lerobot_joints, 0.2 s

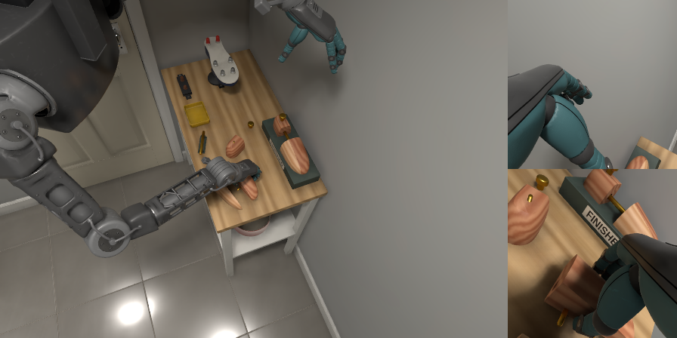R joints 23 17 -60 84 29 -44 -1, 445 42 46, 1 1 -100, 59 81 1, 50, tips 16 14 124, 21 80 125, 3 78 125, -13 75 121. L joints 96 28 -68 95 63 -98 60, 578 71 598, 0 0 -100, -100 0 0, 96, tips 15 12 123, 21 -106 124, 4 -106 125, -13 -107 122. Torso joints 631. Base. Camera 558 -513 1108, -7 49 -87, 98 21 4
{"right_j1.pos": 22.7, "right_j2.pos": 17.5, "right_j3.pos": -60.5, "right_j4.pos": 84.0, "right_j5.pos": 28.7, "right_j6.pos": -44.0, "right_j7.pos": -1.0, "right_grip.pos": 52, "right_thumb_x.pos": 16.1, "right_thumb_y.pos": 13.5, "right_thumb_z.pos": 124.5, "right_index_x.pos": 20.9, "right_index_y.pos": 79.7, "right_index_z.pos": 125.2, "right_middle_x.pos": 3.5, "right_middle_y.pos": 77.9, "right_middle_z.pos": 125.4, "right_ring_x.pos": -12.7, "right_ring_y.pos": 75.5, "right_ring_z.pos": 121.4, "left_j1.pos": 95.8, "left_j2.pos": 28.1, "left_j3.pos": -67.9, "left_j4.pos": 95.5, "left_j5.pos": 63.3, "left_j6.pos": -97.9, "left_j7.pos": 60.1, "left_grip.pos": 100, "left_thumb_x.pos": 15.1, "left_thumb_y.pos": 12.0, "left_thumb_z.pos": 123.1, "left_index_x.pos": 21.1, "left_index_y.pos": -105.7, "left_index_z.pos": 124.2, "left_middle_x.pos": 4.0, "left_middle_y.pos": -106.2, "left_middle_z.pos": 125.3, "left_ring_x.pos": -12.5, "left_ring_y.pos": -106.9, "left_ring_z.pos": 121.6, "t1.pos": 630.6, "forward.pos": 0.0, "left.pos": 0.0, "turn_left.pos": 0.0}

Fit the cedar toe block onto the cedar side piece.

{"right_j1.pos": 20.7, "right_j2.pos": 17.8, "right_j3.pos": -59.9, "right_j4.pos": 85.1, "right_j5.pos": 25.8, "right_j6.pos": -43.7, "right_j7.pos": 1.3, "right_grip.pos": 37, "right_thumb_x.pos": 15.1, "right_thumb_y.pos": 36.6, "right_thumb_z.pos": 120.5, "right_index_x.pos": 20.8, "right_index_y.pos": 67.0, "right_index_z.pos": 123.3, "right_middle_x.pos": 3.9, "right_middle_y.pos": 70.6, "right_middle_z.pos": 123.1, "right_ring_x.pos": -12.5, "right_ring_y.pos": 72.6, "right_ring_z.pos": 120.7, "left_j1.pos": 95.9, "left_j2.pos": 28.1, "left_j3.pos": -67.9, "left_j4.pos": 95.4, "left_j5.pos": 63.3, "left_j6.pos": -97.9, "left_j7.pos": 60.1, "left_grip.pos": 100, "left_thumb_x.pos": 15.1, "left_thumb_y.pos": 12.0, "left_thumb_z.pos": 123.1, "left_index_x.pos": 21.1, "left_index_y.pos": -105.7, "left_index_z.pos": 124.2, "left_middle_x.pos": 4.0, "left_middle_y.pos": -106.2, "left_middle_z.pos": 125.3, "left_ring_x.pos": -12.5, "left_ring_y.pos": -106.9, "left_ring_z.pos": 121.6, "t1.pos": 630.6, "forward.pos": -0.1, "left.pos": -0.1, "turn_left.pos": 0.0}
